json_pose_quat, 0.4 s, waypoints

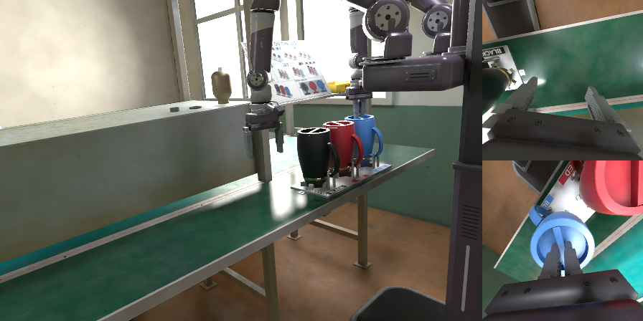R 353 -165 968, 0 -1 -100, 63 78 -1, 13. L 345 388 945, 0 0 -100, 34 94 0, 94. Base. Camera -418 1100 1197, 75 -61 -25, -64 -76 -9
{"right": {"position": [0.353, -0.165, 0.968], "rotation": [0.001, -0.335, -0.942, 0.004], "gripper": 0.013}, "left": {"position": [0.345, 0.388, 0.945], "rotation": [0.002, -0.174, -0.985, 0.001], "gripper": 0.094}, "base": [0.000, 0.000, 0.000]}

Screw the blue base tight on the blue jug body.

{"right": {"position": [0.353, -0.165, 0.970], "rotation": [0.002, -0.309, -0.951, 0.001], "gripper": 0.011}}
